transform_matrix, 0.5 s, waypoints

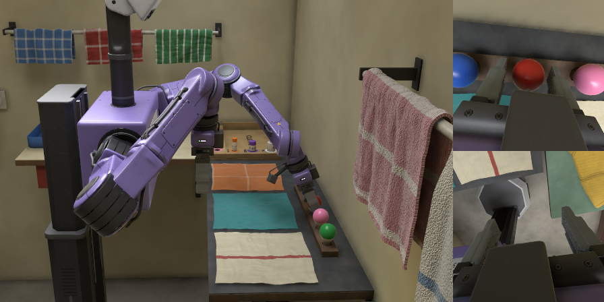R 269 -289 272, 0 0 -100, 0 -100 0, 94. L 603 31 55, 42 -3 -91, -7 -100 0, 62. Base. Camera 283 -1377 735, 3 94 -34, 100 -3 1
right matrix: 1.000 -0.001 0.000 0.269 -0.001 -1.000 0.000 -0.289 0.000 0.000 -1.000 0.272; gripper: 0.094
left matrix: 0.903 -0.075 0.423 0.603 -0.067 -0.997 -0.033 0.031 0.425 0.001 -0.905 0.055; gripper: 0.062
base: 0.000 0.000 0.000

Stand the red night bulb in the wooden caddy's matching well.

right matrix: 1.000 -0.001 0.000 0.269 -0.001 -1.000 0.001 -0.288 0.000 -0.001 -1.000 0.272
left matrix: 0.903 -0.075 0.423 0.602 -0.067 -0.997 -0.033 0.031 0.425 0.001 -0.905 0.055; gripper: 0.055
base: 0.000 0.000 -0.001
